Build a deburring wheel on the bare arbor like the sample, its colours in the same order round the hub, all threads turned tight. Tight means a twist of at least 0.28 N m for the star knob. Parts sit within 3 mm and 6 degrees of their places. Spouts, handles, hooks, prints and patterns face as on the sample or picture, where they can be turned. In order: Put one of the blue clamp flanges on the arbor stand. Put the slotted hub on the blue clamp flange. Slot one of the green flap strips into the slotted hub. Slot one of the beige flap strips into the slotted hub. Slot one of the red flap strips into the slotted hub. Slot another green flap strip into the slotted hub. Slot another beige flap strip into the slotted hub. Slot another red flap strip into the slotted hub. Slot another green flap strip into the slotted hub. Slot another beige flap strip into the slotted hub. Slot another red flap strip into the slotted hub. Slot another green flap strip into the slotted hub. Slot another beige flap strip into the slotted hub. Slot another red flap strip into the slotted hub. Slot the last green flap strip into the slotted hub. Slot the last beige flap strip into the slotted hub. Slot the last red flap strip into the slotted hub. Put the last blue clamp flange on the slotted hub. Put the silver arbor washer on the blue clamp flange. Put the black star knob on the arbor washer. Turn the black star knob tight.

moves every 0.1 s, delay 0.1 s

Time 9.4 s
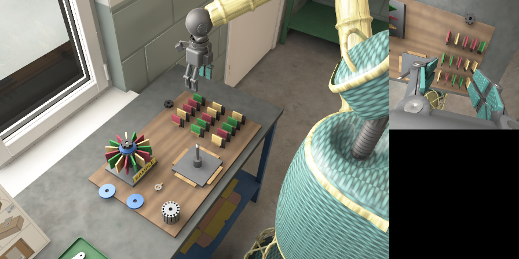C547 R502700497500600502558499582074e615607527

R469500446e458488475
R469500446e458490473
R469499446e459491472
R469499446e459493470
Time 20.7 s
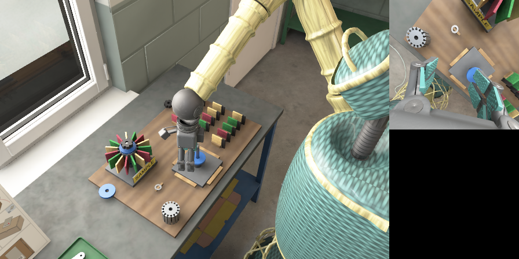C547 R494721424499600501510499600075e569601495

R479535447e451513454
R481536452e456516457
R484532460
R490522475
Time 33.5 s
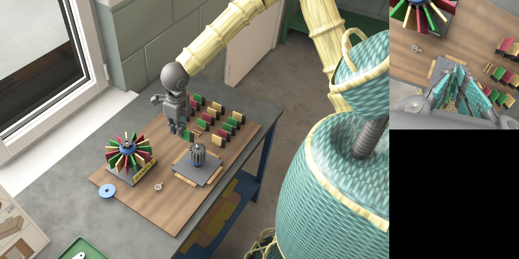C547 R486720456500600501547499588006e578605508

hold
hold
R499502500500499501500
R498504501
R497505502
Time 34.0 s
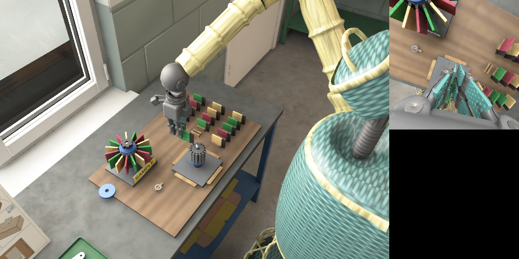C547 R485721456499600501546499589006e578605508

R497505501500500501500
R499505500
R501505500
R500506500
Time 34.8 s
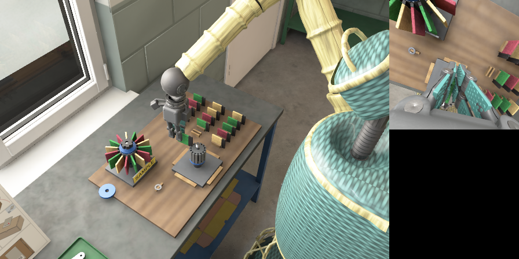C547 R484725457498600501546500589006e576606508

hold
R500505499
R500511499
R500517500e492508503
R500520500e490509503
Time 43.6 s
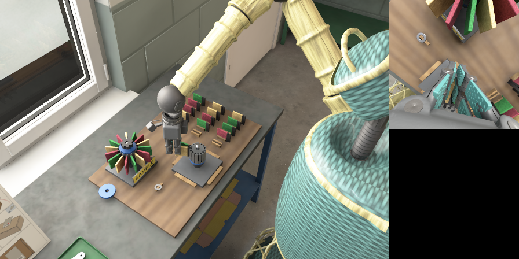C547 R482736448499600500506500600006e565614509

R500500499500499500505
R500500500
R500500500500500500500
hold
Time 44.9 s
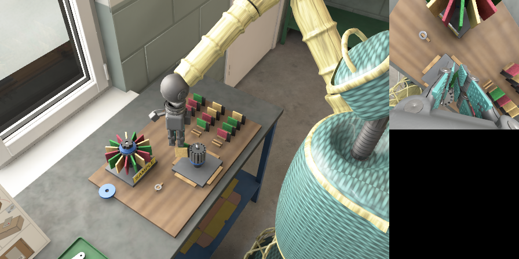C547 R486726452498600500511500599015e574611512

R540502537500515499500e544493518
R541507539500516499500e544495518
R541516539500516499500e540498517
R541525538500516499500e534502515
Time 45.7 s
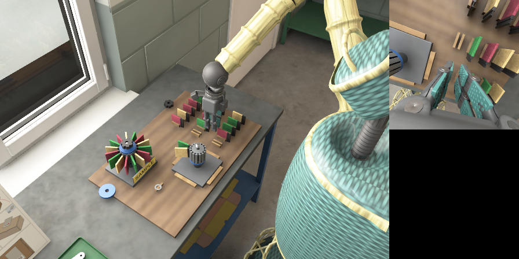C547 R518739483499600499552501585015e605609527

R504505504e501500500
R501501501
hold
hold
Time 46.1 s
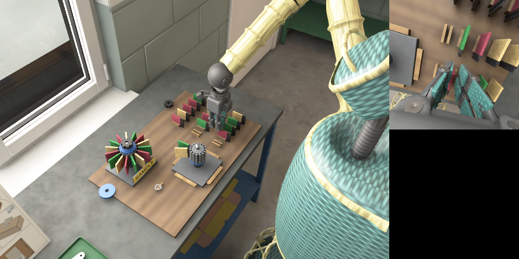C547 R522742487500600500556500583015e607610528

R499503500
R499508500501500500500
R500515500
R500520500
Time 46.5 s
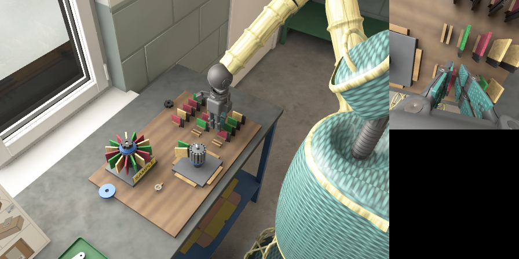C547 R521744487500600501556500583015e605610527

R500518500
R500511500e493504502
Re498503502
R500501500500500501500
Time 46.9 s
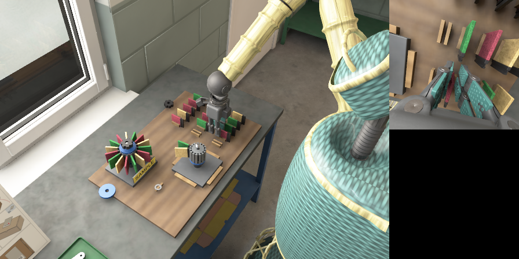C547 R521751487500600501556499583015e600611527

hold
R500500499500500500485
hold
hold
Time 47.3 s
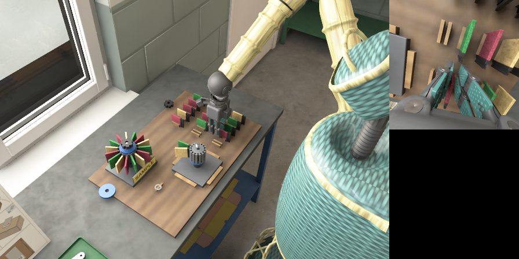C547 R521751487499600501556500583009e600612527

hold
hold
hold
R500493500
R499483500
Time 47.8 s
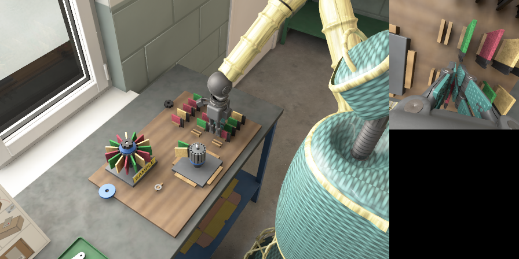C547 R522751487499600501556500583006e600612527

R496468495500498500500e517492498
R491456488500494500500e518491496
R480450476500486500500e506491492
R470449464500478500500e490492489
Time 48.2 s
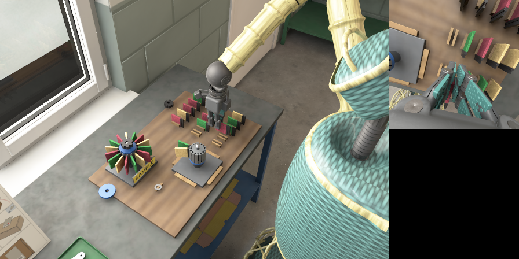C547 R519736483499600501551500586006e607608526

R464451456500474499500e478494487
R462456453500473499500e470497486
R461471452500472500500e461501486
R461486452500472500500e453505486
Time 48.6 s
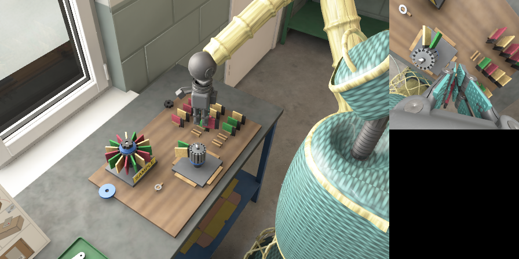C547 R504716465500600502515498599006e599605520

R461496452499472500500e450509485
R463501454499473500500e451512484
R471506463499478501500e459513487
R479511474500485501500e469512491
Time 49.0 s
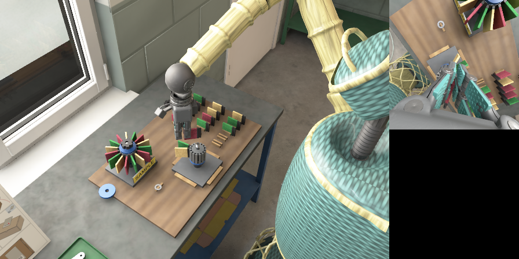C547 R488714445500600502476499597006e579608513

R489513486500492501500e481509495
R496512495e490505499
R500508499499499500500e496503501
R500506500
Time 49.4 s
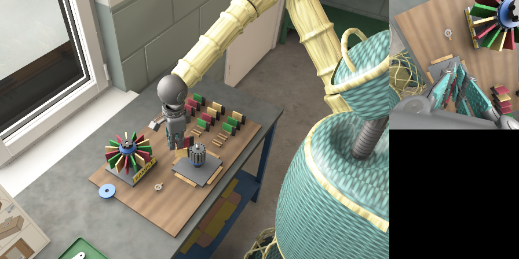C547 R484719440499600501466498594006e569612510

hold
hold
hold
R500500499
R499502499
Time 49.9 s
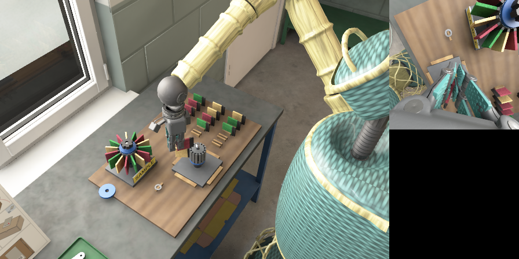C547 R484720440499600501466499594006e569612511

R498504499
R497505499499499500500
R497505498
R498505499
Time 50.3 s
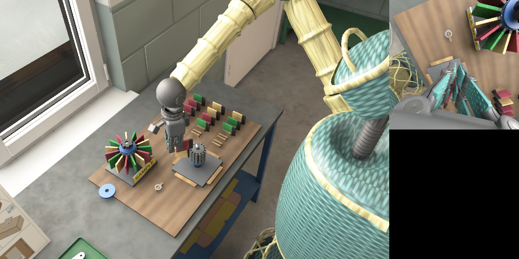C547 R483722440500600500465500594006e567613510

R499505499
R500505500
R500506500
R500505500
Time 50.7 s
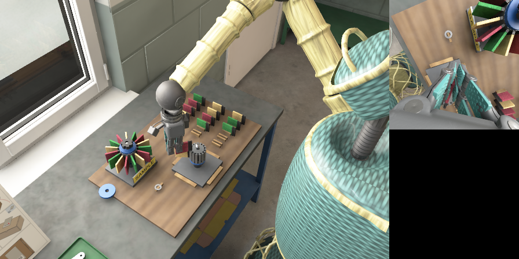C547 R483724440499600500465500594006e566614510

hold
hold
R500501499
R500505499
R500511500e496506503
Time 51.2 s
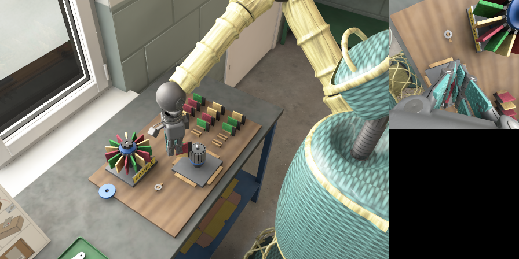C547 R483725440499600500465500594006e566614510

R500517500
R500520500
R500518500
R501514499
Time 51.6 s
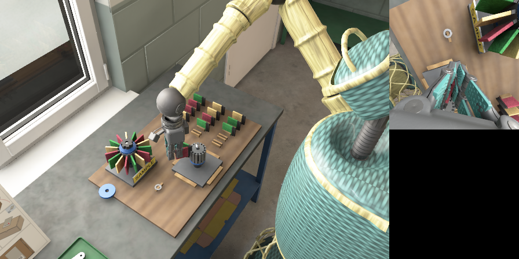C547 R483732440500600500465500594006e563617510

R500508499
R500504500500500501510
R500501500500500500505
hold
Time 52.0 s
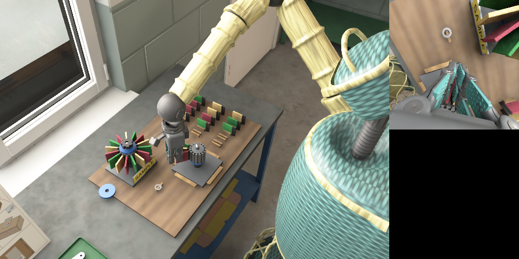C547 R483736439499600500465500594009e561618510

R500500500
hold
hold
hold
R500494500e503500504
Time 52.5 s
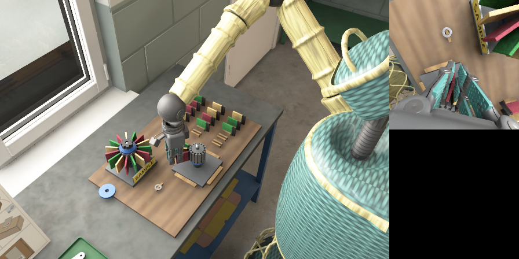C547 R483736440499600500465500594011e561618510

R500486500
R500478501
R501474504500502500500
R506482517500508500500e520493509
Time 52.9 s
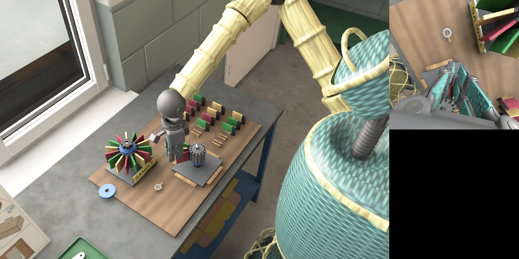C547 R483731440499600500465500594011e563617511

R510493533500515500504e526495516
R514500547500521500500e532496519
R516500554500525500500e537495520
R518502557500526499500e537496519
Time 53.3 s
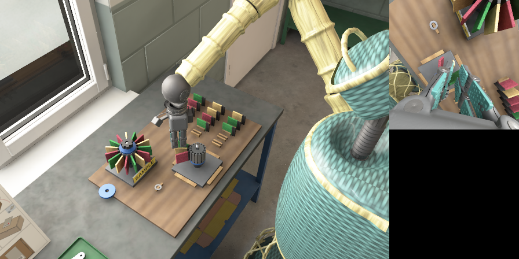C547 R487727453499600500484500599015e574614516

R518506559500526499500e535497518
R518517559500527499500e530501517
R518525558501527499500e524505516
R517529555501525499500e518507514
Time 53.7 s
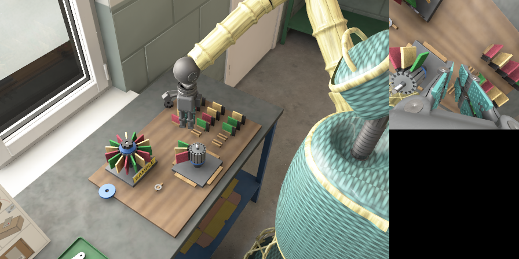C547 R494730478499600499524501597015e589613525

R515528550501522499500e514506512
R511521535501516500500e508504507
R506512519501509500500e504502503
R502504507501504500500
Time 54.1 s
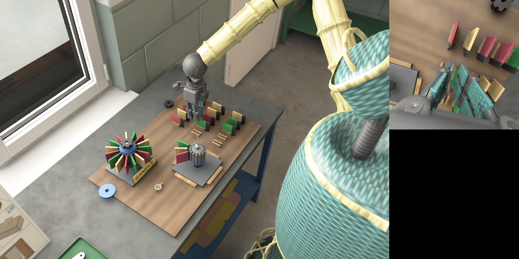C547 R501741499500600499553501585015e596617531

hold
hold
hold
R500503499
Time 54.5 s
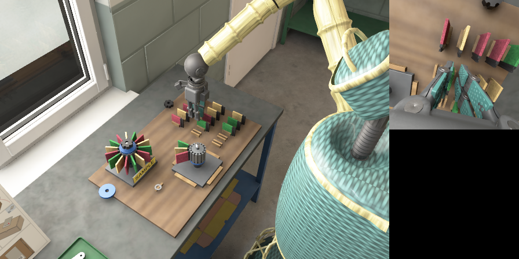C547 R501742501500600500556500583015e596617531

R500507499501500500500
R500515500
R499520500
R500518500e491507502
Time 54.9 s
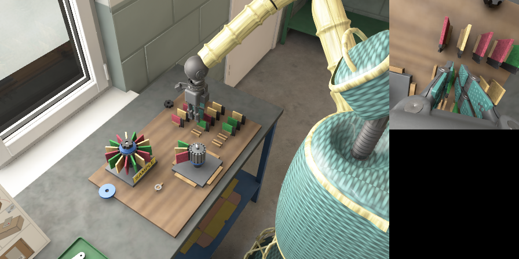C547 R501745500500600501556500583015e594617530

R500511500e495505502
R500504499e498502501
R500501499e499500500
Re500499500
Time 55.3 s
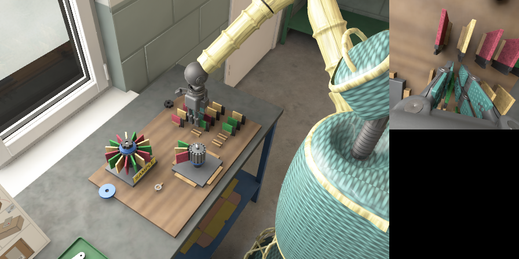C547 R501751500500600501556500583015e591619531

R500500500500500500485
hold
hold
hold
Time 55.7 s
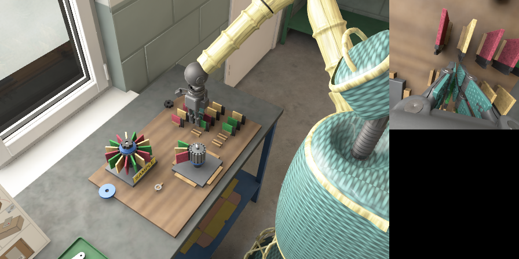C547 R501751500500600501556500583005e591619531

hold
hold
R500493500
R500484499
R499470495501497500500e514490497
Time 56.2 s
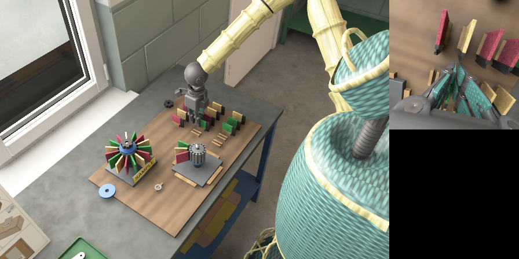C547 R501750500500600501556500583006e591619530

R497458488501493500500e517488496
R494451472500484500500e512487493
R492451457500476500500e504488490
R490452448500470499500e496489488
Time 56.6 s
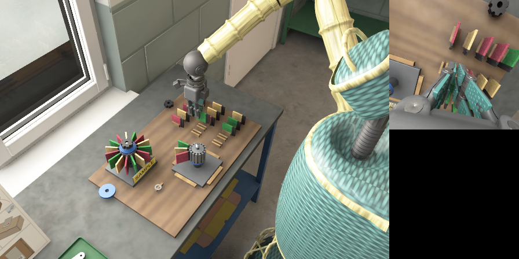C547 R500734494499600501546499589006e597614528

R489455444500467499500e490492488
R488468442499466500500e481496488
R488483442499466500500e473501489
R489494441499466499500e466504488
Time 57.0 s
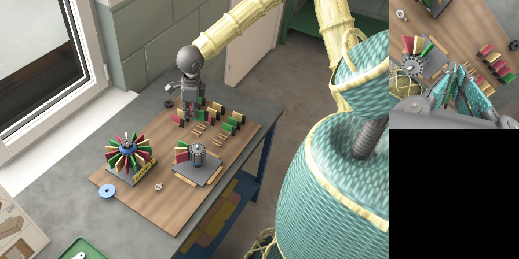C547 R496716471499600502501498600006e594609523

R489499442499467499500e464506487
R489501443500467500500e463508486
R490503446500468500500e463509486
R492508457499475500500e468509488
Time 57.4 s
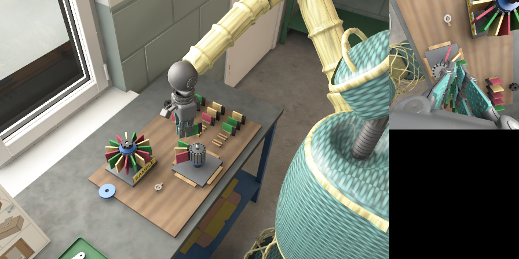C547 R491714447499600502453498588006e579611516

R494512471499483500500e476509492
R497512485499491500500
R499509495
R500507499
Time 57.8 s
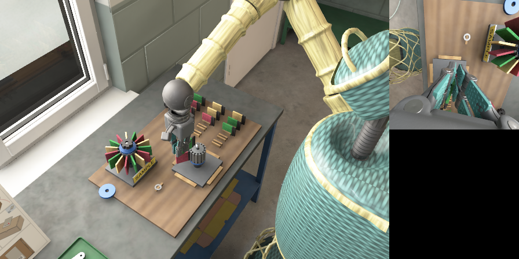C547 R489718433500600502431499572006e568614512

R500506500
hold
hold
hold
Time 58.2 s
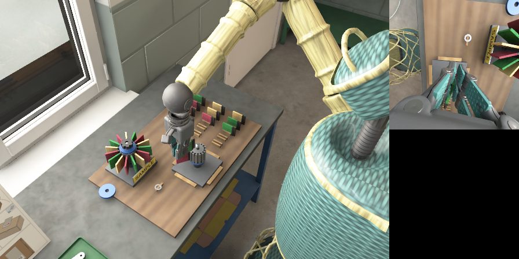C547 R489720433499600501431499572006e567615512

R500501499
R498503498
R498504498
R497505498499500500500
R498505498
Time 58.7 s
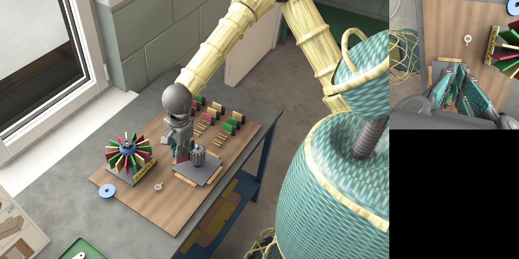C547 R488721432500600501431499572006e566615511

R499505499
R499505500
R500505500
R500506500
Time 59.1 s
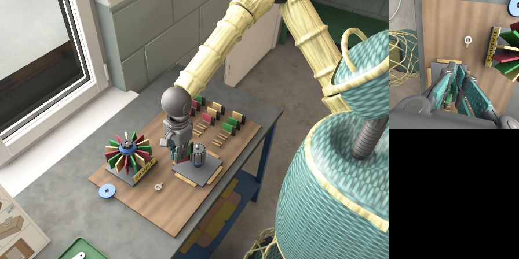C547 R488724432499600500431499572006e564616511

R500505500
hold
hold
hold
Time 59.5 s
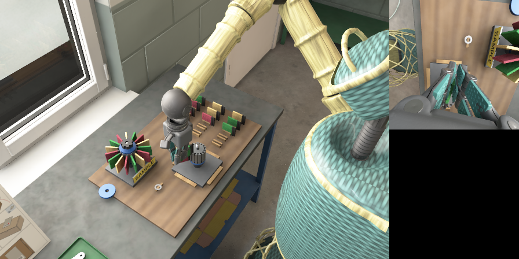C547 R487726432500600500431500572006e564617511

R500505499e497505502
R500511499
R500517500
R500520500
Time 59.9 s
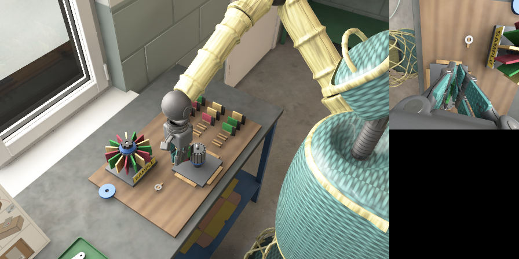C547 R488728432500600500431500572006e562618511

R500518499
R500514500
R500508500500500500500e495505502
R500504500500500500510
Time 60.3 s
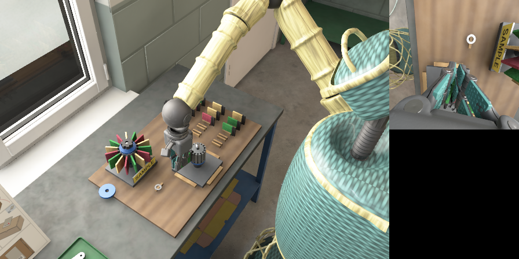C547 R487735432500600500431500572006e559620511

R500502500500500500505
hold
hold
R500499500
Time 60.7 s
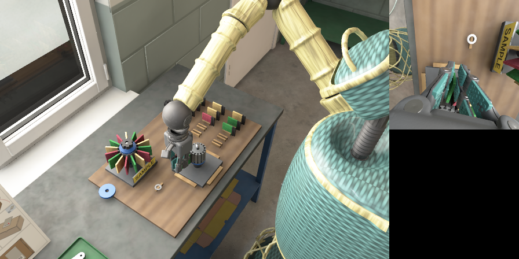C547 R488737432500600500430500572011e558621511

hold
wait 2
R500494500
R500488500
R500479500
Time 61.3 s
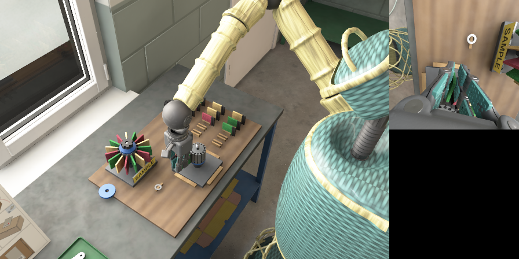C547 R488736432500600500430500572011e559621511

R500475503500502500500e512493503
R499481514500507500500
R498492527500513500500
R497498542500520499500
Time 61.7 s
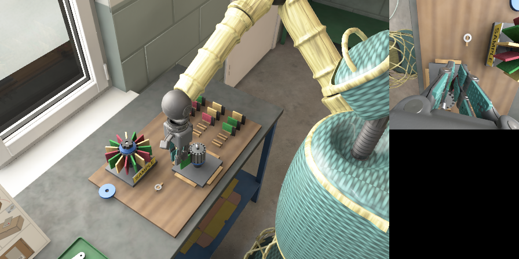C547 R487727435499600500434499575011e564618513

R496500552500525499504e524499517
R496500557500527500500e526501519
R496501558500527500500e524500516
R495504557501528500500e521500513
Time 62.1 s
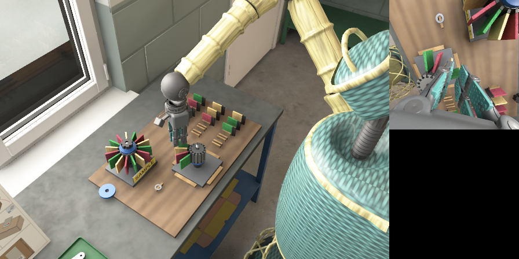C547 R486726455500600500463500593015e574617520

R495508557501528500500e516502512
R496515557501527500500e512505512
R496520558501527500500e509507511
R496524558501528500500e505509510
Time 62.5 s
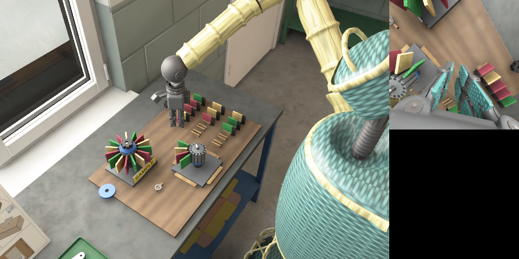C547 R483730480500600500503500600015e582619526

R495523556501527500500e503509509
R496520553501526500500e502509508
R497516548500523500500
R498510533500516500500
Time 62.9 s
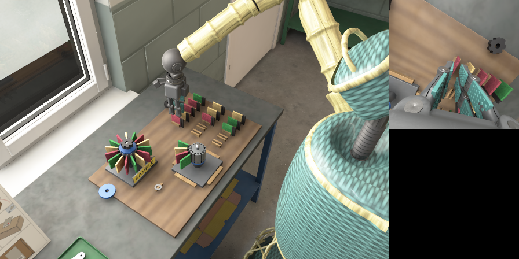C547 R482739504500600500542500591015e584623531

R498505517501508500500
R498501505
R499499501501501500500
hold
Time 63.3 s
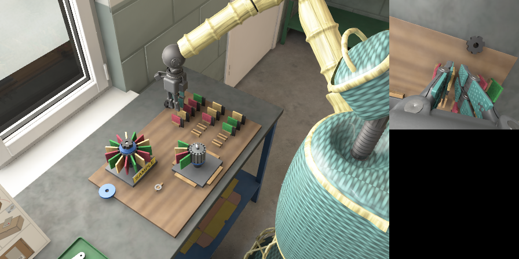C547 R481742514500600500556500583015e584625532

R501500499
hold
R500503499
R500508500501500500500
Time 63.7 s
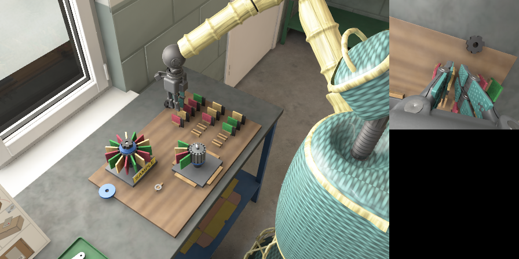C547 R481742514500600500556500583015e584624532

R500516500
R500520499e492508503
R500517499500500501500e494508504
R500511500e497505502
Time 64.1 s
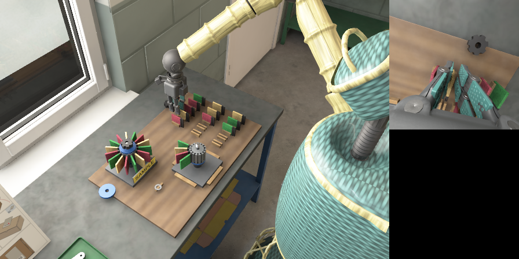C547 R481748514500600501556499583015e581626532

Re498502500
R500501499
R500500500500500500485
hold
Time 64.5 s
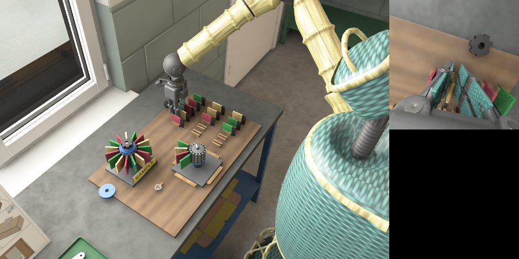C547 R481751514499600501556500583015e580627532

hold
hold
hold
hold
R500492500
